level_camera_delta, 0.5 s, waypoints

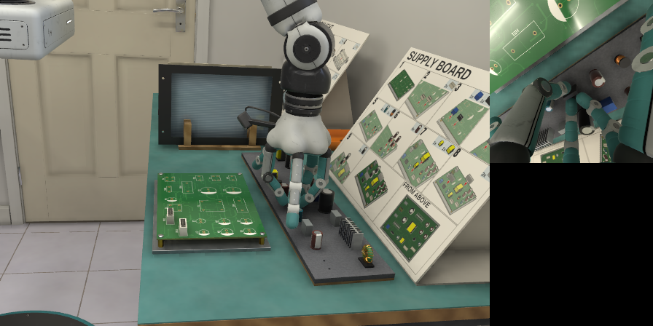R 104 343 739, 0 100 0, 98 0 21, 14, tips 0 -15 147, 113 -36 129, 9 12 146, -9 12 147, -112 -37 129. Base. Camera 376, 2 36 93, 100 -7 0

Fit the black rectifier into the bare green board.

R500503499500500500490t500506500i500499500m497496501r503495500l500500500 B500500500
